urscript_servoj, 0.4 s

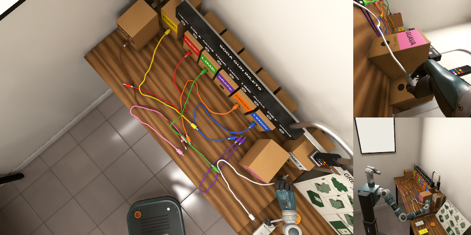R joints -32 43 58 77 122 -45 -115, 341 -702 102, 66 -45 -60, 75 42 51, 5, tips 16 33 124, 16 61 125, 7 46 63, -10 43 55, -22 42 50. Torso joints 729. Base. Camera 604 -240 1338, 8 -2 -100, -17 -99 1
servoj([-0.5671, 0.7440, 1.0198, 1.3360, 2.1375, -0.7921, -2.0053])
rq_move(242)
set_thumb([0.016, 0.033, 0.124])
set_index([0.016, 0.061, 0.125])
set_middle([0.007, 0.046, 0.063])
set_ring([-0.010, 0.043, 0.055])
set_little([-0.022, 0.042, 0.050])
set_torso([0.729])
set_base([0.000, 0.000, 0.0000])

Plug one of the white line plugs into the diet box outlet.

servoj([-0.4404, 0.8051, 0.9330, 1.2004, 2.1335, -0.8174, -2.0557])
rq_move(255)
set_thumb([0.017, 0.053, 0.117])
set_index([0.020, 0.041, 0.117])
set_middle([0.007, 0.045, 0.062])
set_base([0.000, 0.000, -0.0002])
